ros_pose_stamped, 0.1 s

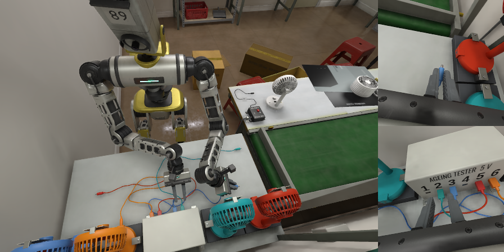R 502 94 90, 75 8 -65, 10 -99 0, 27. L 470 343 85, 9 72 -69, 100 -5 8, 10. Base. Camera 652 99 885, -55 7 -83, 9 100 2
right_pose: {position: {x: 0.5018, y: 0.0938, z: 0.0905}, orientation: {x: -0.907, y: -0.047, z: -0.417, w: 0.021}}
right_gripper: {position: 0.0265}
left_pose: {position: {x: 0.4699, y: 0.3428, z: 0.0848}, orientation: {x: -0.654, y: -0.646, z: -0.309, w: 0.244}}
left_gripper: {position: 0.0096}
base: {forward: 0.0000, left: 0.0000, turn_left: 0.000}

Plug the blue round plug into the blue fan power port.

right_pose: {position: {x: 0.5020, y: 0.0939, z: 0.0908}, orientation: {x: -0.907, y: -0.047, z: -0.417, w: 0.022}}
left_pose: {position: {x: 0.4596, y: 0.3313, z: 0.0907}, orientation: {x: -0.659, y: -0.640, z: -0.317, w: 0.237}}
left_gripper: {position: 0.0005}
base: {forward: 0.0002, left: 0.0001, turn_left: 0.000}
